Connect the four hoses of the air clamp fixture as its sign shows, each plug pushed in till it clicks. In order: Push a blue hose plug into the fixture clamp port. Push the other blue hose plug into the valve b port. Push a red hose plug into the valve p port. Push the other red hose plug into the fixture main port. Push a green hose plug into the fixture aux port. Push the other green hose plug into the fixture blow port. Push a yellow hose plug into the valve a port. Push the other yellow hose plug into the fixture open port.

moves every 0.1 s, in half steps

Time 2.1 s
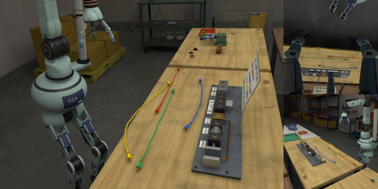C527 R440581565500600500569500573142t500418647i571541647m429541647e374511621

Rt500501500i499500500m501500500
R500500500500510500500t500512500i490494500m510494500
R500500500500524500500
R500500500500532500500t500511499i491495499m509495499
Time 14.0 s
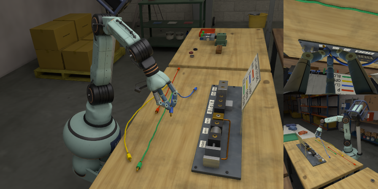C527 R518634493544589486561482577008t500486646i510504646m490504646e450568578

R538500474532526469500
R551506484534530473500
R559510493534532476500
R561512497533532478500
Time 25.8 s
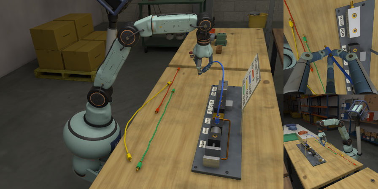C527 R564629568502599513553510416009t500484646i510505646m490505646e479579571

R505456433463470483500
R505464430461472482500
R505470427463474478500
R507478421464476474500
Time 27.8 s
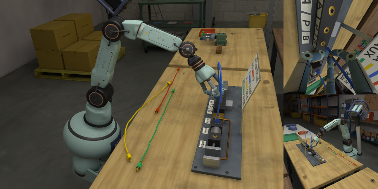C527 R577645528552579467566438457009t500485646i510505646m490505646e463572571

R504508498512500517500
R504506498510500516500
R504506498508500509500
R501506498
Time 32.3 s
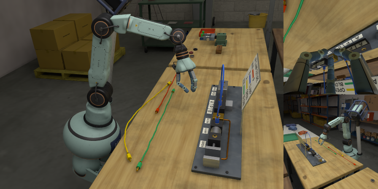C527 R545643543518593469598484508020t500482647i516509647m485509647e449568574

R451502523484464533500
R453504521484464533500
R451506523485464534500
R451506523485464534500
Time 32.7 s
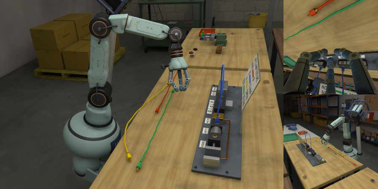C527 R534643548505592460593510535020t500482647i516509647m485509647e446567574

R450508521485464534500
R448510520485464534500
R448514520485464534500
R447518519484464533500
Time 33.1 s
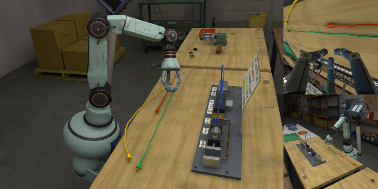C527 R522645552495586449574538556020t500482647i516509647m485509647e443567573

R445524515484464533500
R443534513485464534500
R449548503487466533500
R457560493486468530500
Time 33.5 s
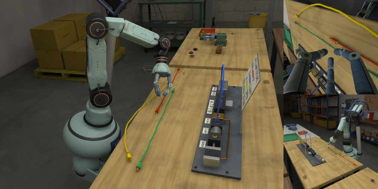C527 R510653554490577437544560567020t500482647i516509647m485509647e441567571

R473556486492480519500
R487546484498492509500
R495526491500498503500
R498508496
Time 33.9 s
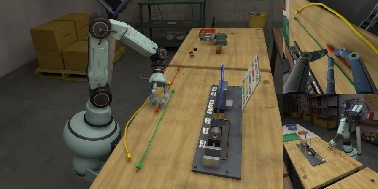C527 R506663551490573433531566568020t500482647i516509647m485509647e444567572

hold
R500500500
hold
R501506493500498500500
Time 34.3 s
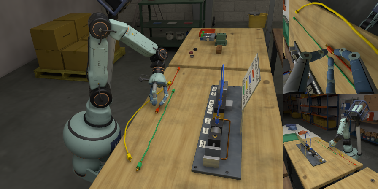C527 R506663550490574433531566568020t500482647i516509647m485509647e444567572

R501512486
R503516487500498500500
R502518491
R499518494
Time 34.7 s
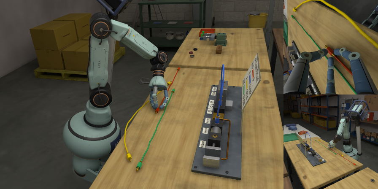C527 R506666548490574433530566568020t500482647i516509647m485509647e446567572

R500516497
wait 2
Ri502505502
Ri502506502
Rt500501500i490497499m508496500
Ri485495495m516491492
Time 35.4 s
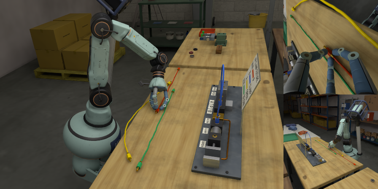C527 R506668548490574433530566569016t500482647i513505645m486508647e447568573

Rm518491490
Ri489496495m519491488
Ri489498495m520494488
Rm521496487
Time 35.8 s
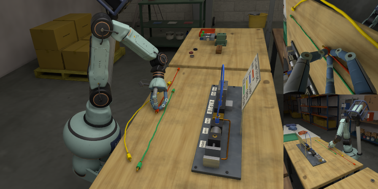C527 R506668548491574433530566568009t500483647i510501645m491502645e447568573

Rm522498487
Rm523500487
hold
hold
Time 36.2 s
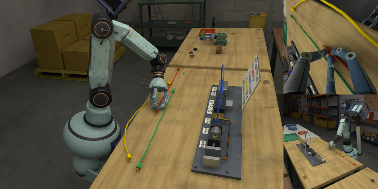C527 R506668548491574433530566568009t500483647i513502646m494504644e447568573

R493490502497500510500
R483484505495500519500
R481494505494500521500
R480506502495500519500
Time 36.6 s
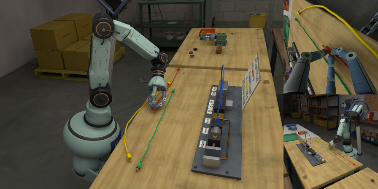C527 R503666548483570431523571566009t500483647i513502647m495504644e449568573

R489508501
R497502500499500504500
R500500500
hold
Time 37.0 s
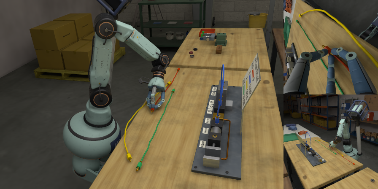C527 R502667548479568430519573565009t500483647i514502647m495504644e451568573

Rt500499500i503506500m488505503
Ri504507500m486506504
Ri504508500m485506504
R500496500i502505500m492503502
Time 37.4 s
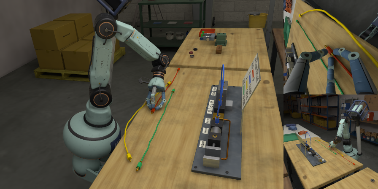C527 R502667548479568430519573565021t500482647i516508647m484509647e451568573

R500492500i500501500m499500500
R500490503i499499500m503499499
R502488507
hold
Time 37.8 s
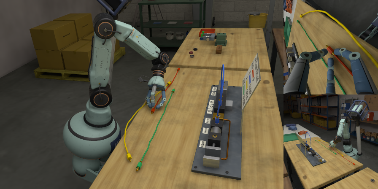C527 R502665549479568430519573565021t500482647i516509647m483509647e450568573

hold
R500500500
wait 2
R497508495500496500500
R495514491500494500500
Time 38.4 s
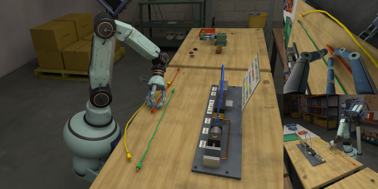C527 R502665549480568430518573566021t500482647i516509647m484509647e450568573

R495516493
R498516496
hold
R500504500
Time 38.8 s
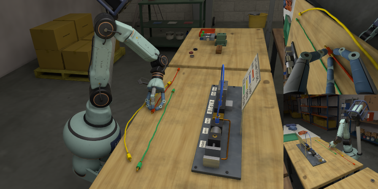C527 R501668548481568429517573566019t500482647i516507646m485507646e451568573

Ri500502501m499502501
Ri500503501m499503501
Rt500503500i490496499m510496499
Ri484494494m515494494
Ri486494494m514494495
Ri489496494m511496495
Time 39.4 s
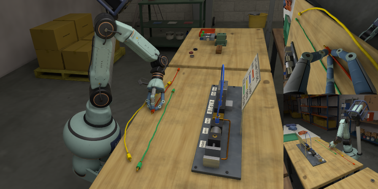C527 R501668548481568429517573566009t500484647i510503646m490503645e451568573

Ri490498495m510498495
Rm510499496
hold
Rt500501500
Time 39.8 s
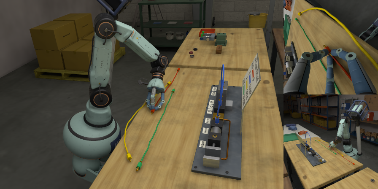C527 R501668548481568429517573566009t500484647i510503645m490503645e451568573

hold
hold
R506476499502498494500
R514452498506496489500
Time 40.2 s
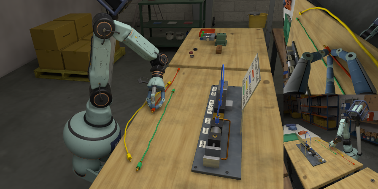C527 R502665548484570430519572567009t500485647i510503645m490503645e449568573

R520438498512492476500
R525434494519490464500
R528438494522490459500
R532446495524492458500
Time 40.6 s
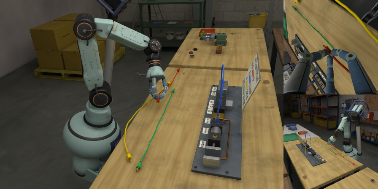C527 R509651547509580441531554578009t500485647i510503645m490503646e428567570

R535454495524494458500
R537460496525494456500
R539466496527496457500
R539470496527500460500
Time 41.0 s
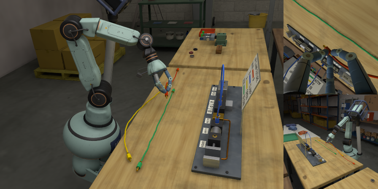C527 R518643547536583458541526587009t500485647i511503646m490503646e413568574

R542474495528502461500
R543478494531504461500
R543484494534510463500
R545486495535514466500
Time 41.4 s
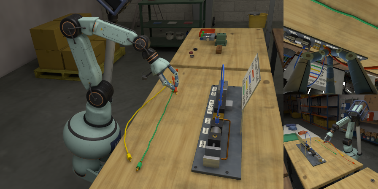C527 R528638546557578475549492587009t500485647i511503646m490503646e411568585

R547488496535516469500
R546492493535520472500
R548494495536524475500
R549496496537526479500
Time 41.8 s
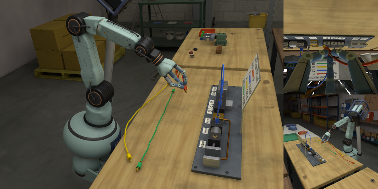C527 R539636545569571484558460571009t500485647i511503646m490503646e418567588

R549496496538528482500
R551496497537530483500
R552498498536532487500
R554500497537532489500
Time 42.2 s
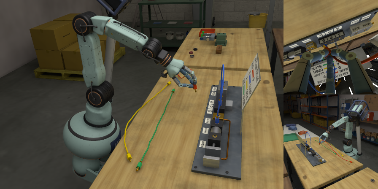C527 R550635544573567486566437542009t500485647i511503646m490503645e427566584

R556504494536534490500
R559506493533534493500
R563510492534536496500
R566514491534534499500
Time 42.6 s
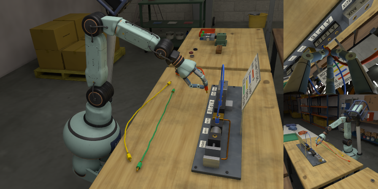C527 R564637542572568485569428506008t500485647i511503645m490503645e439566578

R568520488531530499500
R570528487524526499500
R560528489513516500500
R545522492
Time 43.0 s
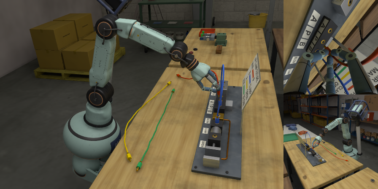C527 R578643540569571484569429484008t500485647i511503645m490503645e455569573

R521512496501500498500
hold
R500500500
R500500500
hold
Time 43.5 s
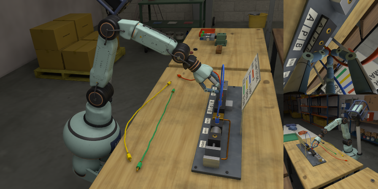C527 R579644539569570485569429484008t500485647i511503645m490503645e458570572

hold
R501502498505500507500
R501506498510500513500
R504510498512500514500
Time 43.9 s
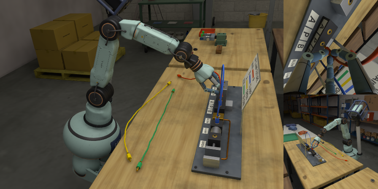C527 R580645539565575488573434481008t500485647i511503645m490503645e460571571

R504510498511500512500
R501506498507500508500
R500506500
R500508500
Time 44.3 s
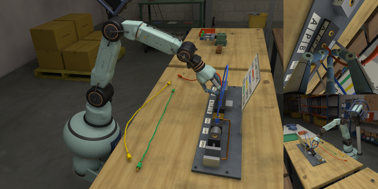C527 R580647539561579491576438479008t500485647i511503645m490503645e463572570

R500510500
R500512500
R500512500
R500510500
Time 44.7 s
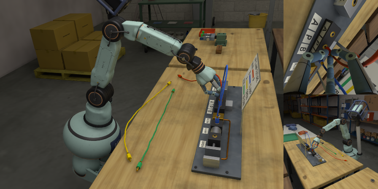C527 R580648539562578491576438479008t500485647i511503646m491504646e463572570

hold
hold
hold
R497512500
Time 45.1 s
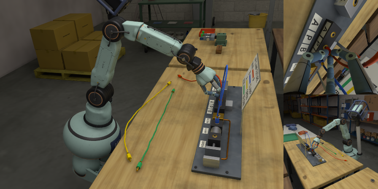C527 R580649539561578491576438479008t500485647i511503646m491504646e463572570

R496522502
R496526502
R496532502
R497534500i489495494m509494495
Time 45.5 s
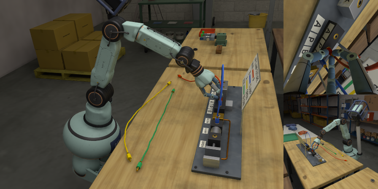C527 R579652539563577491575437479011t500485647i512507646m492509646e463572570

R494536501i489495495m508494496
hold
R500532500
hold
hold
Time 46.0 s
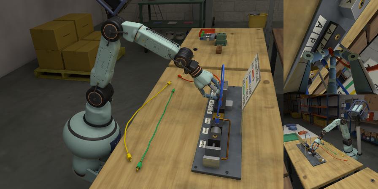C527 R578652539563577490574436479015t500485647i512511646m492513646e463572570

R506518499
R511506499
R511494499
R510488497
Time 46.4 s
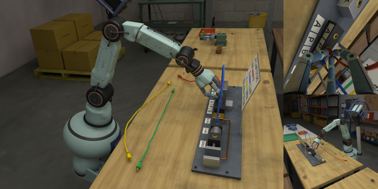C527 R579651539562578491575438479010t500485647i511505646m491506646e463572570

R507490498i490498496m509497496
Ri490501497m509501497
Rt500499500
R500496500
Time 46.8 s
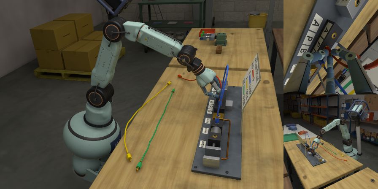C527 R580650539561579491576439479008t500485647i511502646m491503646e464573570

R500496500i490502496
hold
Rt500498500i505507501m493506501
Ri506508501m492507501
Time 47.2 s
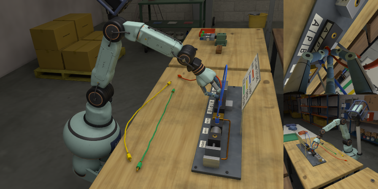C527 R580650539561579491576439479010t500484647i512503646m490504646e464573570

R497496500i506509501m491508501
R489494501i505506500m493506501
R476488504
R458476510502502501500m497503500
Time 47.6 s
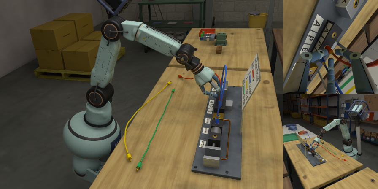C527 R578648539561578491576438479024t500482647i517512647m482511647e461571571

R442466518505504504500i500501500
R434450532510508513500i498498500m502498500
R434440544517512521500i498497500m503497500
R441432558522516527500i498497500
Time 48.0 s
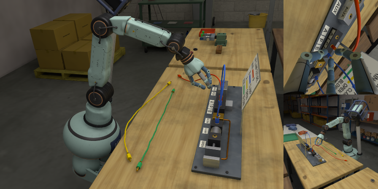C527 R564638546554584493579446470023t500482647i517511647m482511647e449568575

R452430569525518533500
R465436582528520535500m501499500
R476452588528520535500
R483472594530520537500
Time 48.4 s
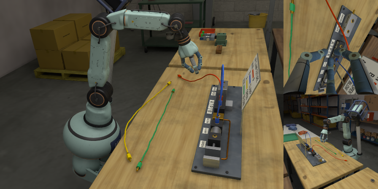C527 R554625563533594504583474450020t500482647i516509647m484509647e448568574

R488492598531522538500
R495510596530522537500
R498520596530520537500
R500530592530520537500
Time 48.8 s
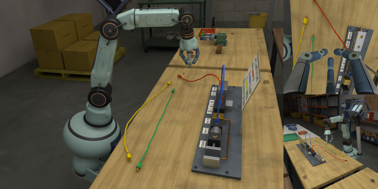C527 R552626585509597522576508435020t500482647i516509647m484509647e460571573

R502536591530520537500
R503544592530522537500
R503548589531522535500
R500554592531522535500
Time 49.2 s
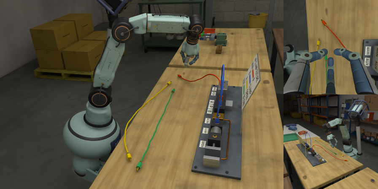C527 R551634605488590543558541430020t500482647i516509647m484509647e472576575

R500560592529520534500
R499568591528520532500
R497574587525518530500
R494576572520516523500
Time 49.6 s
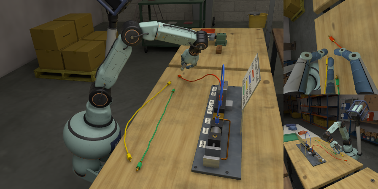C527 R550648625476575561535566433020t500482647i516509647m484509647e482581577

R492574558516512518500
R493564538510506510500
R494548523
R496526512
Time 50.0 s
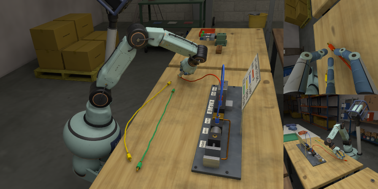C527 R549661635473568568525573437020t500482647i516509647m484509647e487585579

hold
hold
hold
R498506509
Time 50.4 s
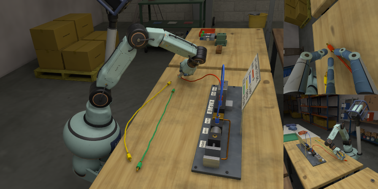C527 R548662635473568568525573437020t500482647i516509647m484509647e487585579

R495512516
R493520518
R494522513
R497522507
